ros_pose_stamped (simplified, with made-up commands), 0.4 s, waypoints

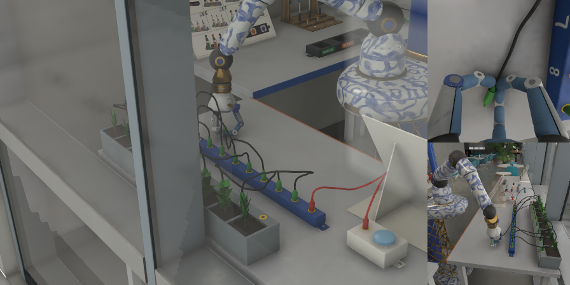R 518 -234 -2, 11 13 -98, 79 -61 1, 4, tips 0 -15 131, 2 2 131, -10 7 129. Base. Camera 1644 1354 1013, -50 -73 -47, -81 59 -5
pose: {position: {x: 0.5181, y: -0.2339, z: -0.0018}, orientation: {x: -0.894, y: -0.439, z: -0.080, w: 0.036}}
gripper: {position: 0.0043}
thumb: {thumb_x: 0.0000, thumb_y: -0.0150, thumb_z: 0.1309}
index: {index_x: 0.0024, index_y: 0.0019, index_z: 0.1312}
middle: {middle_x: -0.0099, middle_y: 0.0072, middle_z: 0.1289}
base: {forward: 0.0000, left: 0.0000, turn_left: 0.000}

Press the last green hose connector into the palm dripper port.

pose: {position: {x: 0.5169, y: -0.2335, z: 0.0015}, orientation: {x: -0.895, y: -0.438, z: -0.080, w: 0.037}}
gripper: {position: 0.0000}
thumb: {thumb_x: 0.0000, thumb_y: -0.0074, thumb_z: 0.1267}
index: {index_x: -0.0082, index_y: -0.0051, index_z: 0.1221}
middle: {middle_x: -0.0031, middle_y: 0.0019, middle_z: 0.1245}
